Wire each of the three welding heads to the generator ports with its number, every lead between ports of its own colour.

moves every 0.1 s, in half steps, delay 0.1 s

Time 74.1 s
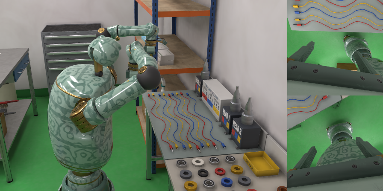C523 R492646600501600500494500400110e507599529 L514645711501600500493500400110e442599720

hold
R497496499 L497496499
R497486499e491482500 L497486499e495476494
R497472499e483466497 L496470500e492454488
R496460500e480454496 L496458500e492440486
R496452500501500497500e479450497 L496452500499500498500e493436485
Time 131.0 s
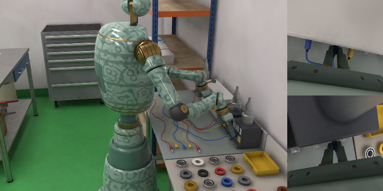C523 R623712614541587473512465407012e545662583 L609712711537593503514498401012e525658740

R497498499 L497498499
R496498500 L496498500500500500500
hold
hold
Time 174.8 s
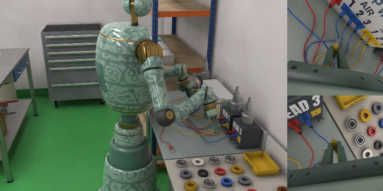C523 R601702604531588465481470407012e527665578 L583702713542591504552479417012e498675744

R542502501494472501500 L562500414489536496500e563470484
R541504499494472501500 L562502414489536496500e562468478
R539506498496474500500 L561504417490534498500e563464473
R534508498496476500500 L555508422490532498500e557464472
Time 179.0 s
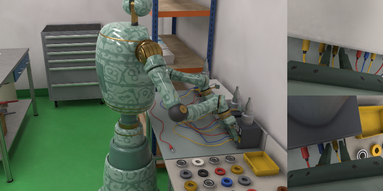C523 R624712605542586470512463408022e542660578 L613712683541588477514469406022e527656729

R460462509503516501500 L457462535503486501500e466534540
R444466508507526501500e475514503 L438466557504474500500
R435474503509534500500 L428476568507466501500
R436480499508538498500 L427482571508462503500
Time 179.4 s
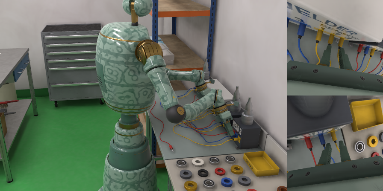C523 R616705607538587469502465406022e538661578 L605705690543589483524471407022e520663736

R437488496508540498500 L426488574508460503500
R437490496508538498500 L426492574508460503500
R434494500508538498500 L424496574507460506500
R432498500507540497500 L420498576507460506500e431528503
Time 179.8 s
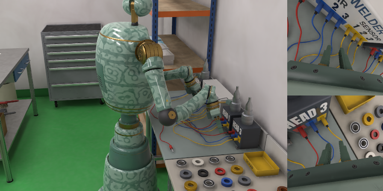C523 R603701606530589465476472407022e529667582 L589702705544590499549475416022e505672740

R432504500507540497500 L420502576507460506500e431524503
R430508501507538497500 L419506579508462507500e428520498
R430510501506538495500 L417510578508460507500e426518492
R428512502506538495500 L417512578508460507500e426514492
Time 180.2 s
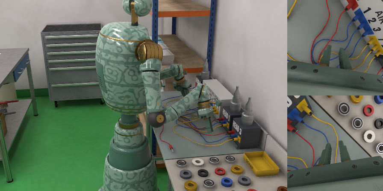C523 R588702606522591464450478416022e516674591 L572702721538591515571481432022e490677741

R428514502506538495500 L415514579506460508500e427510494
R429514504506538495500 L415514579506460508500e429506495
R429514504506538493500 L415514579505460506500e431502494
R430514501506538493500 L417514578503460507500e435500492
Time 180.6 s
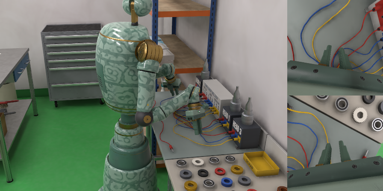C523 R573705607516592463428485432022e501676598 L554704738527592528588487455022e474679740

R430514501504538494500 L415514579504460509500e439496493
R429514504504538494500 L415514579502460510500e444494493
R429516504503536492500 L415516579502462510500e446492496
R428520502503536492500 L416520576502462510500e449492499
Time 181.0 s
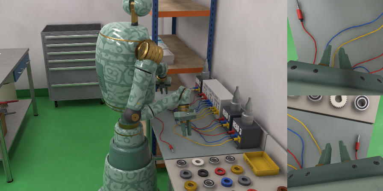C523 R558708607510592463411491455022e486673601 L537707754514593535598493482022e461679739

R430524501503536492500 L417526573502462508500e453490504
R434526504503534492500 L422528571502464508500e459490506
R446522503501528493500 L438524557501470506500e469490505
R465516501500520496500 L458516537500480504500e482494504
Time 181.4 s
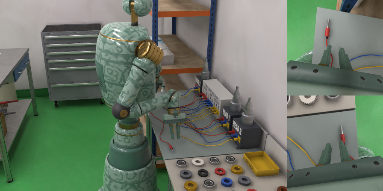C523 R543713607506593463402498480022e473667600 L519712770498593537600498509022e450677740

R482510499 L478508519e490496502
L494502505501496502500e498500501
Le502500499
hold
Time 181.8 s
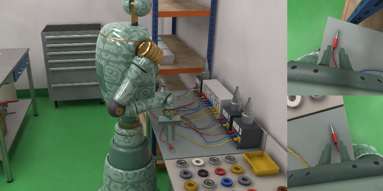C523 R538716607504593462401500489022e469664600 L514714775493593537598500518022e447676741

R499500498 L500502500
R500508491502496499500 L497510508500502500500
R501518484503492501500 L495520513500504500500
R502526481501492502500 L494528516500504500500
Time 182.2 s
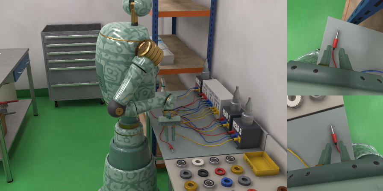C523 R538716607505593463401500488022e469663598 L513715776493593537598500518022e447675742

R502530481500494500500e512492459 L496532515500504500500
R500528487500496500500e513492466 L498530510
R499520494 L498522505
R499510498 L499512503
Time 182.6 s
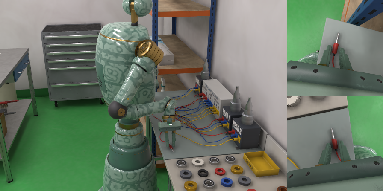C523 R539722603506593463401500483022e471662590 L513722779494593537599501516022e445674747

R500504500
R500502500500500500478 L500504500500500500478
hold
hold
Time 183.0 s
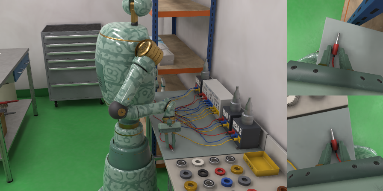C523 R539723603507593463401500483017e471661590 L513723779494593537599500516017e444673748

hold
hold
hold
R504486509500496500500 L503490501498504501500
R511466524502492499500 L508472503499508503500
